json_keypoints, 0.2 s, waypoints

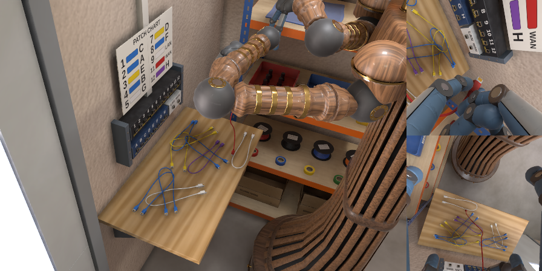R 356 -165 592, -19 15 -97, 43 90 5, 195, tips 0 -110 179, 109 0 179, 0 109 179, -109 0 179. L 601 -16 467, 63 -22 -74, 76 37 54, 0, tips 0 -19 149, 14 -2 182, 0 23 111, -14 -1 182. Base. Camera 266 1226 1254, 22 -72 -66, -94 -34 5
{"right": {"points": [378.8, -183.0, 708.6, 308.8, -262.2, 586.8, 402.3, -68.4, 597.6], "thumb": [0.0, -109.7, 178.9], "index": [109.4, 0.0, 179.0], "middle": [0.0, 109.5, 179.0], "ring": [-109.4, 0.0, 179.0]}, "left": {"points": [525.1, 10.6, 555.5, 608.8, -12.6, 472.1, 593.6, -20.0, 461.3], "thumb": [0.0, -19.0, 149.4], "index": [13.9, -2.3, 181.7], "middle": [0.0, 23.1, 111.0], "ring": [-13.9, -0.8, 182.0]}, "base": [0.0, 0.0, 0.000]}

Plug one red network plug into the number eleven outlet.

{"right": {"points": [378.8, -182.9, 708.6, 308.7, -262.0, 586.8, 402.2, -68.3, 597.6], "thumb": [0.0, -109.6, 178.9], "middle": [0.0, 109.4, 179.0]}, "left": {"points": [535.4, -9.9, 517.5, 620.0, -22.3, 432.7, 605.0, -28.3, 420.9], "thumb": [0.0, -26.2, 141.1], "index": [0.0, -2.4, 174.2], "middle": [0.0, 25.9, 113.5], "ring": [0.5, -0.5, 174.3]}, "base": [0.0, 0.2, 0.000]}
